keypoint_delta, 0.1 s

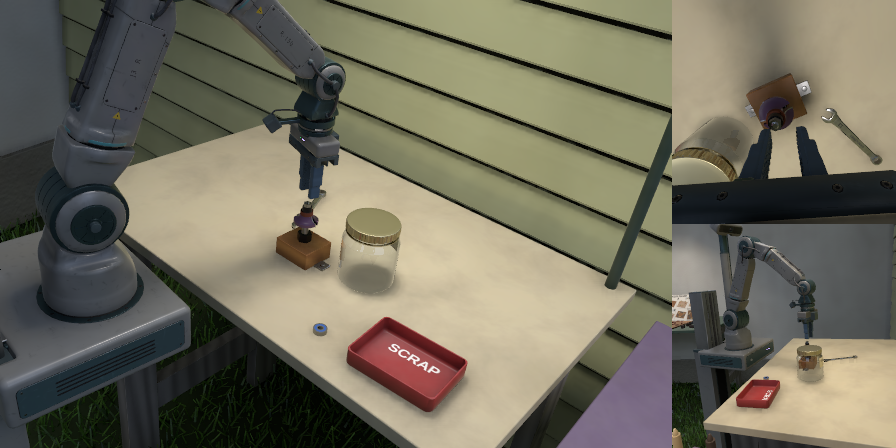R 14 612 1131, 0 100 1, -50 -1 86, 26. Base. Camera 763, 6 52 85, 99 -11 0

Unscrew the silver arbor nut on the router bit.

R500517489499499499503499501 B500500500
